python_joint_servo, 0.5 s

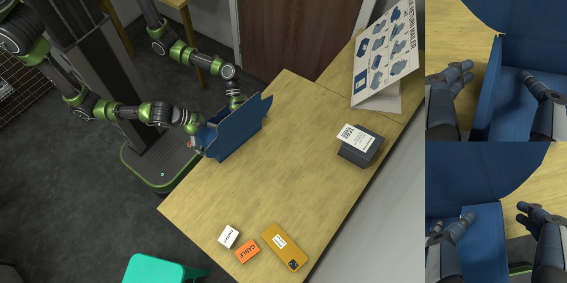R joints -24 -2 104 22 -44 100, 587 -14 912, 72 -6 -69, -16 -98 -8, 69, tips 0 -45 146, 12 42 147, -12 41 147. L joints 7 1 90 50 -62 47, 630 206 842, 76 4 -65, -3 -99 -10, 75, tips 0 47 145, 12 -45 147, -12 -46 147. Torso joints 659. Base. Camera 1059 -353 1913, -42 30 -86, 75 64 -14
right.servo_j([-0.425, -0.034, 1.818, 0.384, -0.770, 1.749])
right.gripper.move(0.069)
right.move_thumb(0.000, -0.045, 0.146)
right.move_index(0.012, 0.042, 0.147)
right.move_middle(-0.012, 0.041, 0.147)
left.servo_j([0.123, 0.012, 1.575, 0.868, -1.079, 0.823])
left.gripper.move(0.075)
left.move_thumb(0.000, 0.047, 0.145)
left.move_index(0.012, -0.045, 0.147)
left.move_middle(-0.012, -0.046, 0.147)
torso.move(0.659)
base.move(0.000, 0.000, 0.000)

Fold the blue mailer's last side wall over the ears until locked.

right.servo_j([-0.462, 0.010, 1.688, 0.299, -0.753, 1.779])
right.gripper.move(0.052)
right.move_thumb(0.000, -0.036, 0.145)
right.move_index(0.012, 0.033, 0.147)
right.move_middle(-0.012, 0.032, 0.147)
left.servo_j([0.116, 0.014, 1.562, 0.842, -1.070, 0.826])
left.gripper.move(0.074)
left.move_thumb(0.000, 0.045, 0.146)
left.move_middle(-0.012, -0.045, 0.147)
